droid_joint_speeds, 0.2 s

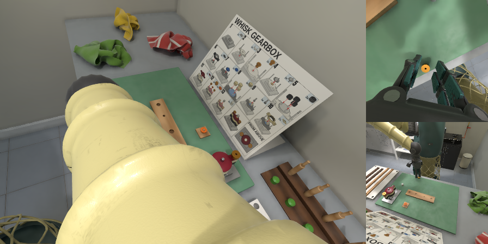R joints 126 39 46 128 102 59 143, 569 -138 892, 1 -1 -100, -92 -38 -1, 36. Torso joints 587. Base. Camera 498 -362 1361, 49 35 -80, 70 -71 12

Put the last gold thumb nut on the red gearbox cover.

[-0.08, -0.04, 0.04, 0.09, -0.14, -0.04, 0.08, 0.68, -0.004, 0.000, 0.000, 0.00]
